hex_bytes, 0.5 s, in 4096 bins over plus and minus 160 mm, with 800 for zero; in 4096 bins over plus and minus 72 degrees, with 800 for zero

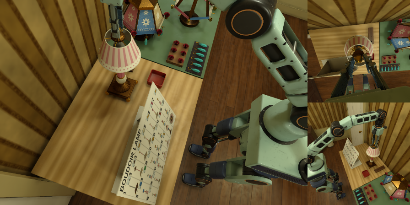R -67 507 510, 1 100 -1, 16 1 99, 35. Base. Camera 929, 10 90 42, 99 -11 0

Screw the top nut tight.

8008008007FD7FE637BEA800800800
